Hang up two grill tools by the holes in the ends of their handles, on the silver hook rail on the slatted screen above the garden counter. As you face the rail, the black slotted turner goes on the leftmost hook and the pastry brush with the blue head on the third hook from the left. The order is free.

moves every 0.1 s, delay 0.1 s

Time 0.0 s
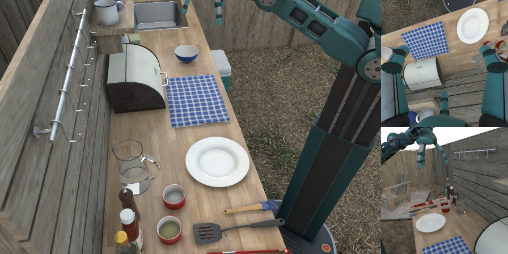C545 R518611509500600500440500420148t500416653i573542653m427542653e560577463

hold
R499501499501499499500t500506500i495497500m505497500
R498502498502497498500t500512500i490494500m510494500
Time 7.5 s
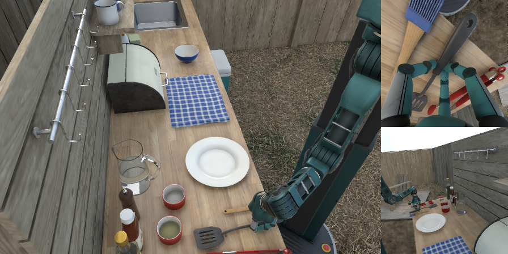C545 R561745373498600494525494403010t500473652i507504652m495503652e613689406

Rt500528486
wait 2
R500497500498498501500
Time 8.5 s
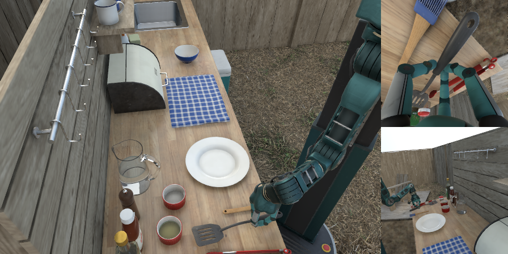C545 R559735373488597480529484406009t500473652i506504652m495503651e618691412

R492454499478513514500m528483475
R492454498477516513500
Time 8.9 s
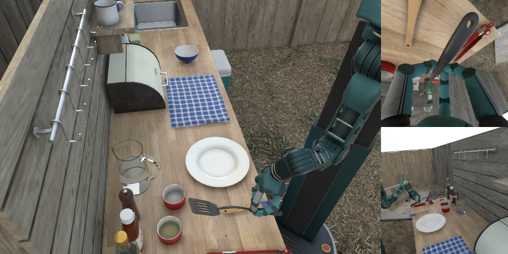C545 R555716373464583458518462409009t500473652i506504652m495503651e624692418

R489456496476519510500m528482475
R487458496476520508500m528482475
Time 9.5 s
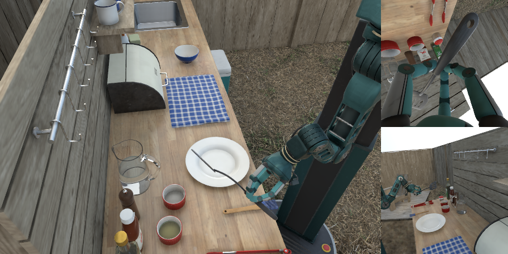C545 R546688370429547448495423437009t500473652i506504652m495503651e624692418

R479464494475520502500m527482476
R479464495474520501500m527482476
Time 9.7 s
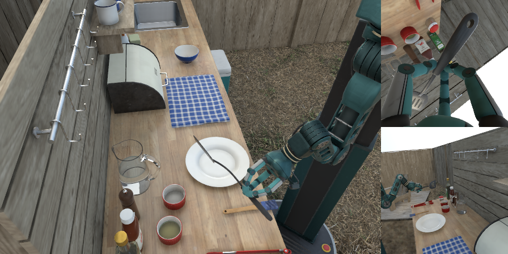C545 R541680369420536451490413453009t500473652i506504652m495503651e622692416

R479463495474519501500m527482476
R479463496474519500500m527482476
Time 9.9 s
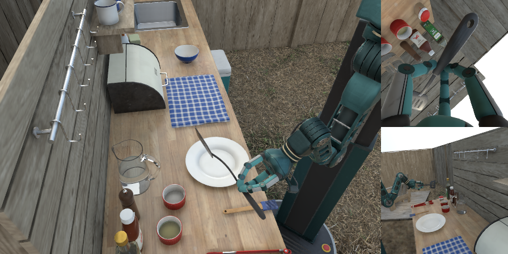C545 R537672368413526458485405471009t500473652i506504652m495503651e618691413

R478464496473518499500m527482476
R477464496473518498500m527481476
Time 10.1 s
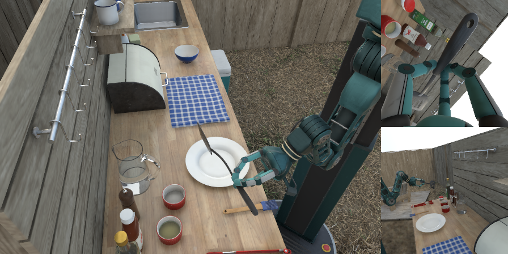C545 R532664368408519466483402491009t500473652i506504652m495503651e613690409

R476464496473518497500m527481476
R475465495473517495500m527481476
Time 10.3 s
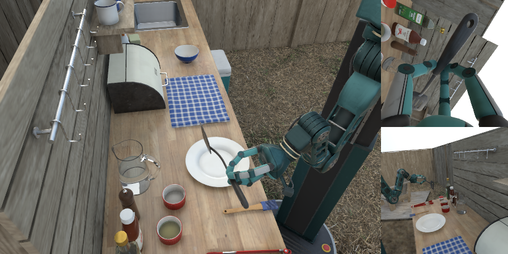C545 R527657367404513475483402513009t500473652i506504652m495503651e607688405

R473466495473517494500m527481476
R471466495473517493500m526481476
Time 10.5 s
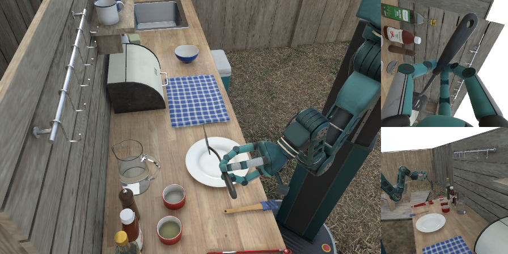C545 R522650366402512484483407534009t500473652i506504652m495503651e600684400

R470466495473517492500m526481476
R469467494474516491500m526481476
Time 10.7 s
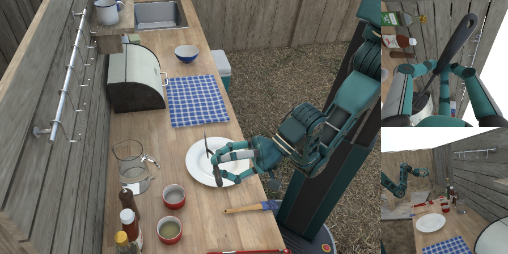C545 R516643366401514494485417553009t500473652i506504652m495503651e592679395

R468468494474516491500m526481476
R467469494474516490500m526481476
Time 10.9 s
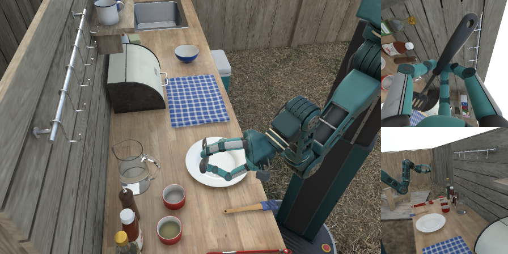C545 R510636365402520503487429569009t500473652i506504652m495503651e584673390

R466470493474515489500m526481476
R464472493474515489500m526481476
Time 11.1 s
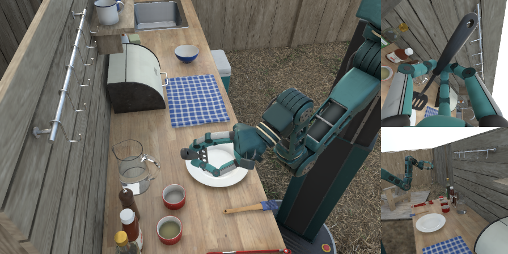C545 R503630364404527510492444583009t500473652i506504652m495503651e577665387

R463474494474515488500m526481476
R463475494474515488500m526481476
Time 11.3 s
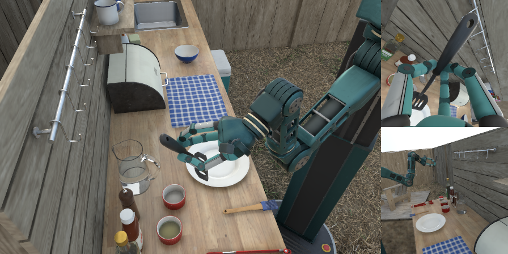C545 R495624363408537514498461592009t500473652i506504652m495503651e570657385

R463476494474514488500m526481476
R464479494475513488500t501528486m526480476
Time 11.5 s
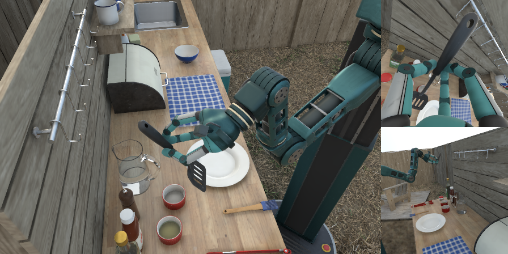C545 R488619362413547516506479597009t500473652i506504652m495503651e563647384

R467482495476512489500t501528486m526480476
R473486496480509491500t501528486m526480476
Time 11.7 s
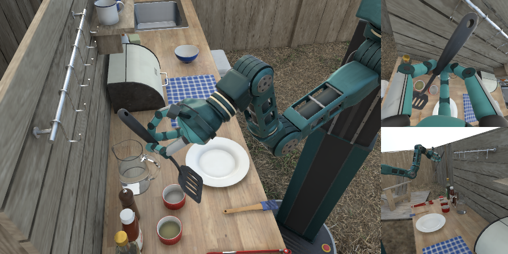C545 R480615361419557515515496599009t500473652i506504652m495503651e558638385

R478489498484507493500t501528486m526480476
R485493498489505495500t501528486m526480476
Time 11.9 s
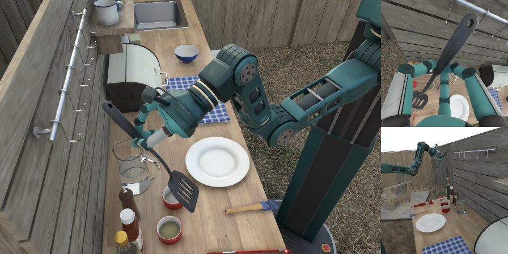C545 R474612360425565511523509597009t500473652i506504652m495503651e555631386

R491495499493504497500t501528486m525480476
Rt501528486m525480476
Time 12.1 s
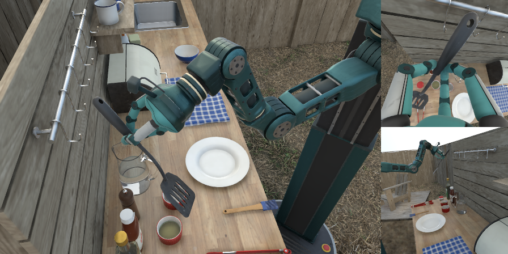C545 R471610360428569509527517595009t500473652i506504652m495503651e553627387

R500499500499500500500t501528486m525480476
Rt501528486m525480477
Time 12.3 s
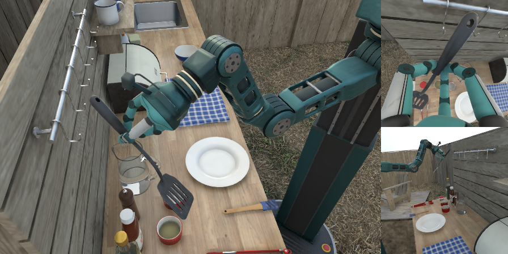C545 R470610360429570508529519594009t500473652i506504652m495503651e552626388

Rt501528486m525480477
R500500500t501528486m525480477
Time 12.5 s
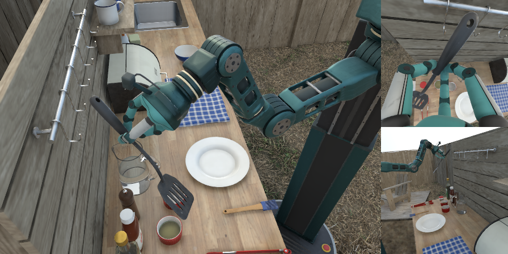C545 R470610359429570508529519594009t500473652i506504652m495503651e552626388

R499500500500500498500t501528486m525480477
R498501500500499496500t501528486m525480477
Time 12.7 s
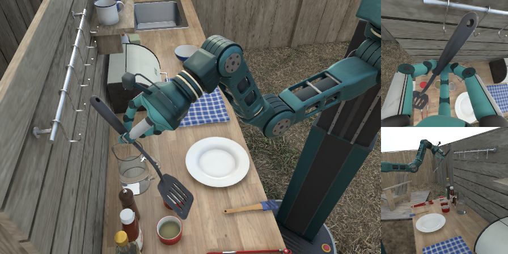C545 R470610359429570508529519594009t500473652i506504652m495503651e552626388

R496501501499497492500t501528486m525479477
R494503502499495488500t501528486m525479477
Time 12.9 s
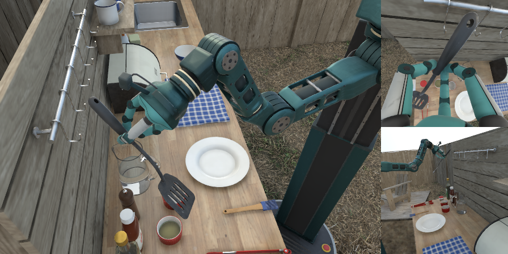C545 R469610359431572507529518594009t500473652i506504652m495503651e552624388

R492503503499494485500t501528486m525479477
R491505503499494484500t501528486m525479477
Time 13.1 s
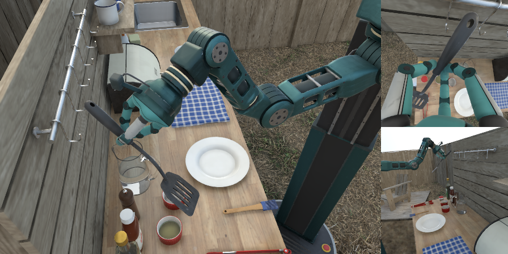C545 R468611360438579504527516595009t500473652i506504652m495503651e550619390

R491506503499494485500t501528486m525479477
R493507501500495487500t501528486m525479477
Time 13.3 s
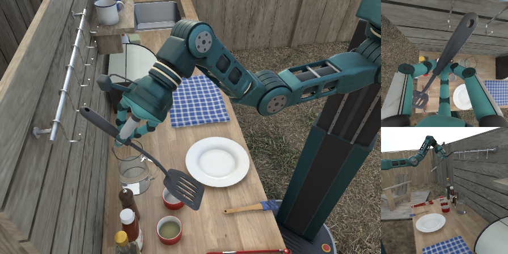C545 R466613360448585501524514596009t500473652i506504652m495503652e548611393

R496506500500496490500t501528485m525479476
R498504500499498493500t501528485m525479476
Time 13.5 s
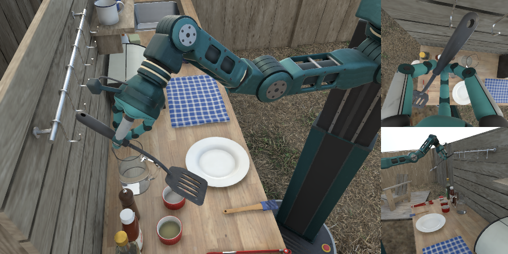C545 R465614360455590499522512597009t500473652i506504652m495503652e547603395

Rt501528486m525479477
R500500501500499499500t501528486m524479477
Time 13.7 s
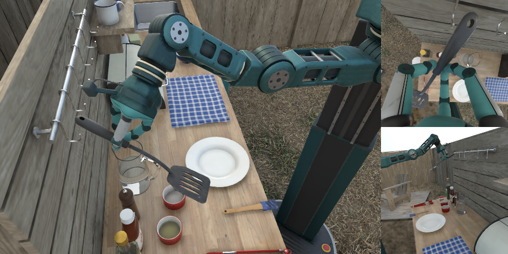C545 R465615360459591498522512597009t500473652i506504652m495503652e547597396

Rt501528486m524479477
R500500500500500500500t501528486m524479477
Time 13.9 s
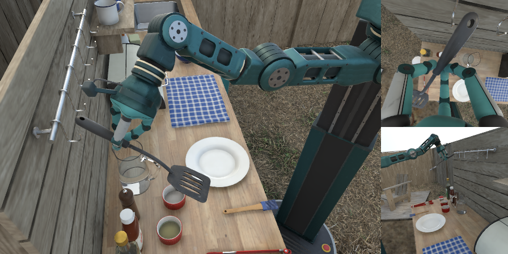C545 R465615361460591498521512597009t500473652i506504652m495503652e548595396

R500501499t501528486m524479477
R501501494t501528486m524478477
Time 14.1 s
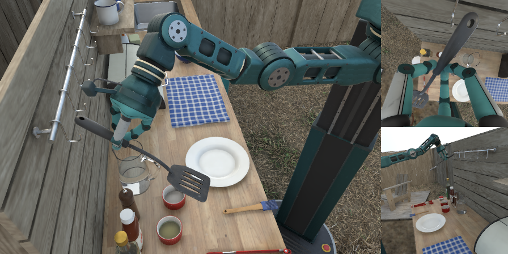C545 R464615361459591498521512597009t500473652i506504652m495503652e548595396

R501502489t501528486m524478477
R501504487499501499500t501528486m524478477
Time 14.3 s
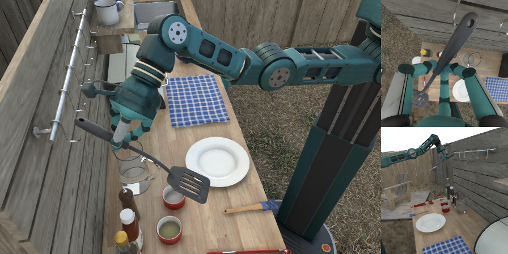C545 R465616359460591498521512597009t500473652i506504652m495503652e548595396

R501505489t501528486m524478477
R500506493t501528486m524478477
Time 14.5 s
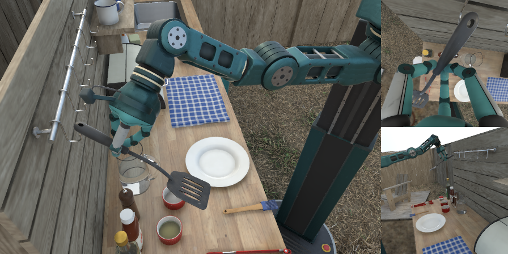C545 R465617357460592497522512597009t500473652i506504652m495503652e548594395

R499507498500499500500t501528486m524478477
R499507501t501528486m524478477
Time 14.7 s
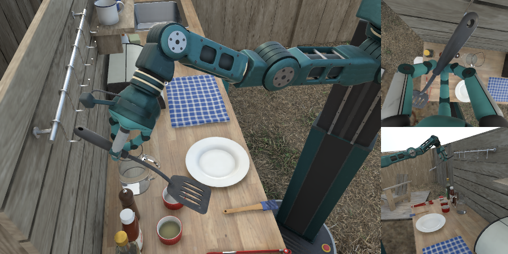C545 R465618355460592497522512597009t500473652i506504652m495503652e549593394

R499506503501498499500t501528486m524478477
R500507503502497500500t501528486m524478477
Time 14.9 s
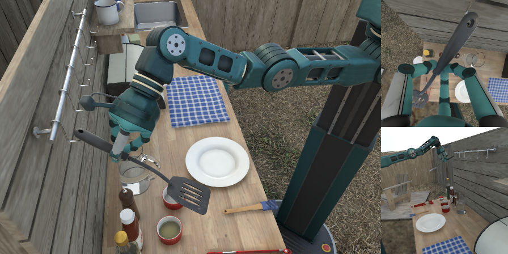C545 R464620356460592497521512597009t500473652i506504652m495503652e548594394

R499507504502495501500t501528486m524478477
R498510506502492504500t501528486m523478477
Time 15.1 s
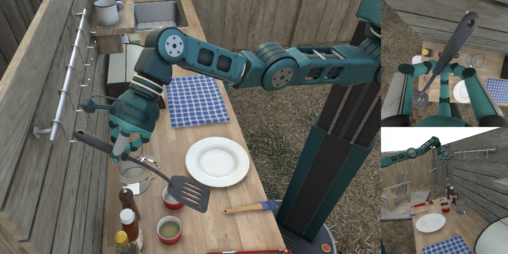C545 R464621356460592498519510598009t500473652i506504652m495503652e548594394

R496511508502491507500t501528485m523478477
R495515508502491512500t501528485m523478477
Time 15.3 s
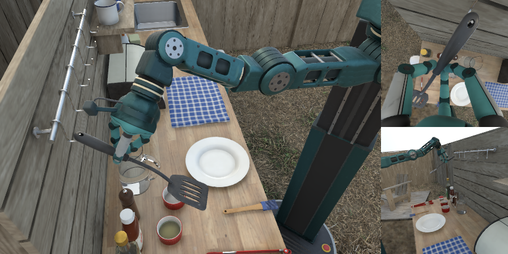C545 R463623358457590497512510599009t500473652i506504652m495503652e548597395

R493515507502492515500t501528485m523478477
R493515506502493517500t501528485m523478477
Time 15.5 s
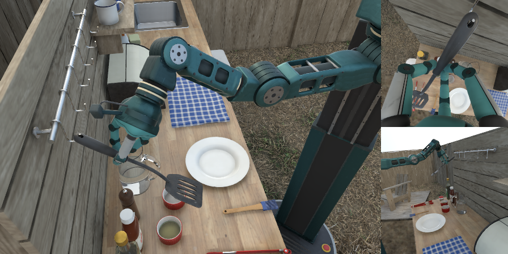C545 R462626359449586495505509599009t500473652i506504652m495503652e547608396

R492513504501494517500t501528485m523478477
R492513503501495518500t501528486m523478478
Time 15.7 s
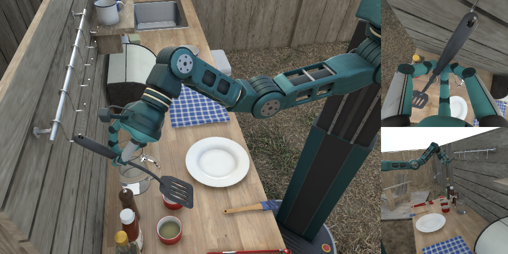C545 R460629360439579494499507600009t500473652i506504652m495503652e547618397

R490512503501496518500t501528486m523478478
R489512503501497518500t501528486m523478478
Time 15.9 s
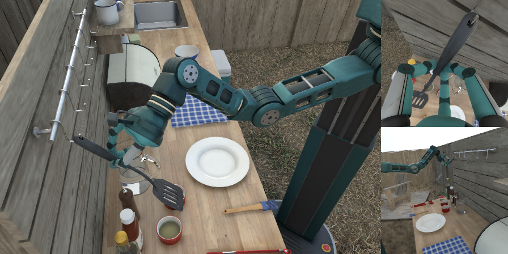C545 R458631361430571492495506600009t500473652i506504652m495503652e549627398

R488511502500497518500t501528486m523478478
R488511501500497518500t501528486m523478478
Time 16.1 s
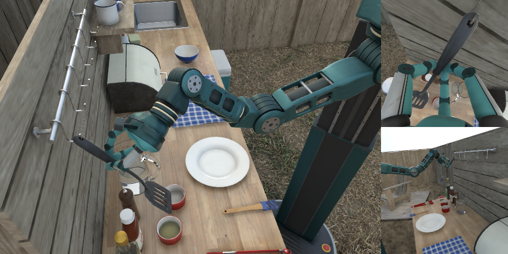C545 R455633361422561491492504600009t500473652i506504652m495503652e551634399

R487510501500497519500t501528486m523478478
R487509501500498519500t501528486m522478478
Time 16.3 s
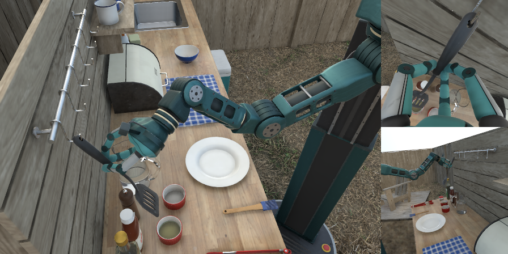C545 R452635362414551490490503599009t500473652i506504652m495503652e553641400

R486508500499498518500t501528486m522478478
R485507499499498518500t501528486m522478478
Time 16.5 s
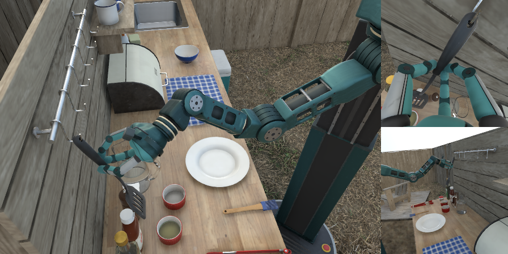C545 R449637362408539488488501599009t500473652i506504652m495503652e555646401

R486506499499499517500t501528485m522477478
R489504499499499513500t501528485m522477478
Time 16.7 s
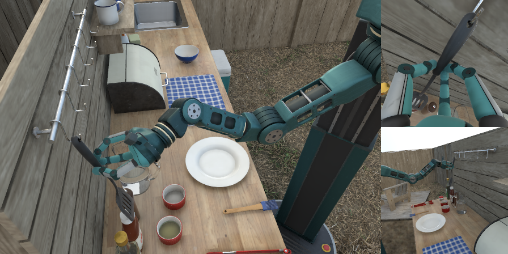C545 R446638362405527487487500599009t500473652i506504652m495503652e557649402

R493502499499499508500t501528485m522477478
R496501500499500504500t501528485m522477478
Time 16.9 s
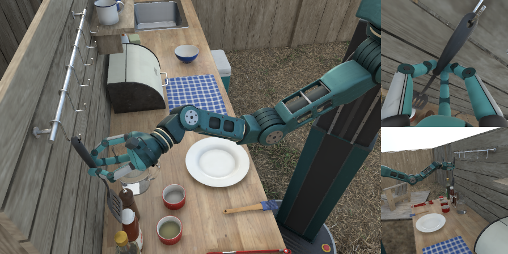C545 R444638362403519486486499599009t500473652i506504652m495503652e557650403

Rt501528485m522477478
R501499500500500500500t501528485m522477478
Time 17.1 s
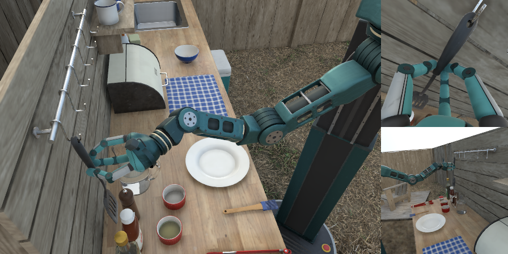C545 R443639362402516487486500599009t500473652i506504652m495503652e557650403

Rt501528485m522477478
Rt501528485m522477478
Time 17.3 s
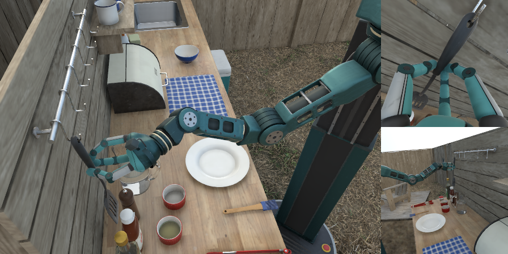C545 R443639362402516486486499599009t500473652i506504652m495503652e557650403

R500500500t501524488i474485478m517482484
Rt501516494i482490487m512484489
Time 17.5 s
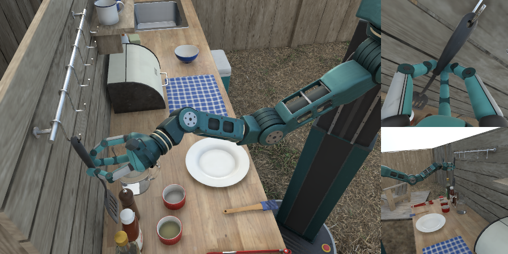C545 R443639362402517486486499599009t500473652i506504652m495503652e558650403

Rt501493504i511506504m484505505
Rt500464506i544525507m453524507
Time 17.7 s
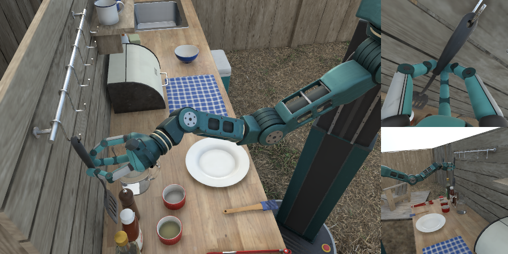C545 R443639362402517486486499599010t500473652i506504652m495503652e557650403

Rt500448501i558534504m438536503
Rt500455497i548527500m452528499
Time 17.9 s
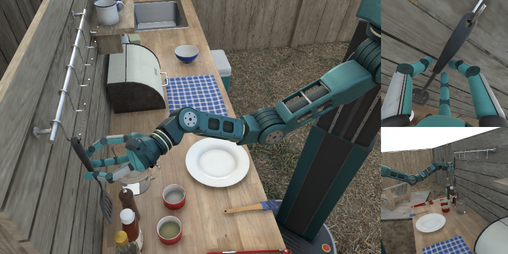C545 R443639362402517486486499599059t500452658i528516659m471517659e557650403

Rt500475494i529517494m471517494
Rt500490497i517510494m485509494
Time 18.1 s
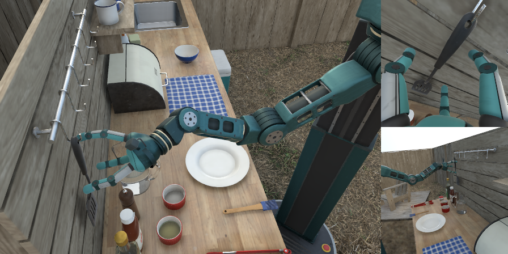C545 R443639362402517486486499599128t500422655i560534658m439535657e557650403

hold
hold
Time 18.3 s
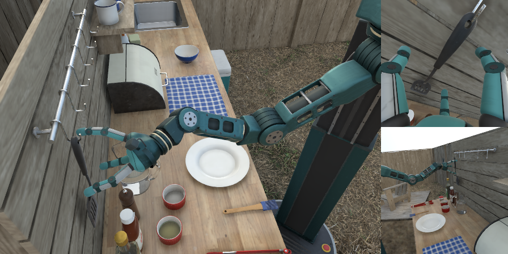C545 R443639362402517486486499599146t500416653i569540654m430540654e557650403

R507501501t500507500i499499499m501499499
R516502503t500517500i493496500m507496500
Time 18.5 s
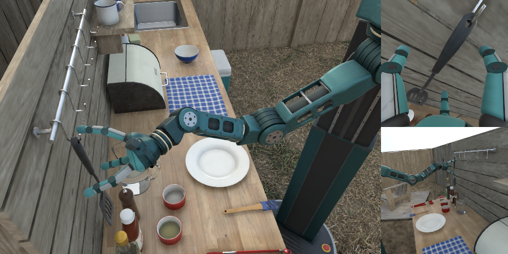C545 R443639362402517486486499599148t500416653i572542653m428542652e557650403

R529504506500499498500t500513499i490494499m511494500
R540504509500498497500t500508499i491495499m510494500
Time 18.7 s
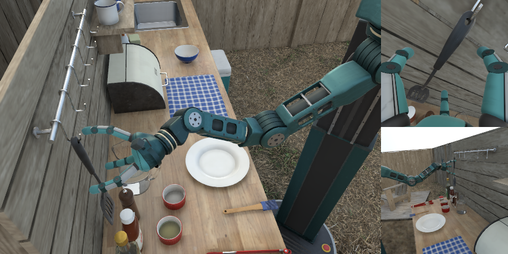C545 R447639362402517486486500599135t500427653i567539653m433539653e559653403

R546506511501498495500t500504500i491495500m510494500
R549508512501499494500i490494500m510494500
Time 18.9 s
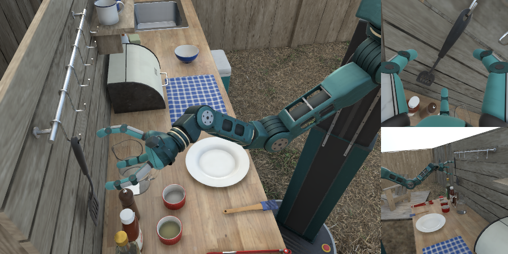C545 R456640364403519485484500599123t500431652i561535652m439535653e564660404

R548510512501499492500t500504500i489494500m510494500
R547512512502498490500t500506500i490494500m510494500
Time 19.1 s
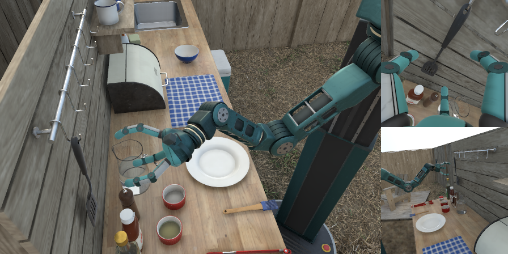C545 R467642366404524484484500599112t500433653i555532653m446531653e569666406

R546514513502499489500t500507500i490494500m510494500
R546516513502499488500t500508500i490494500m510494500
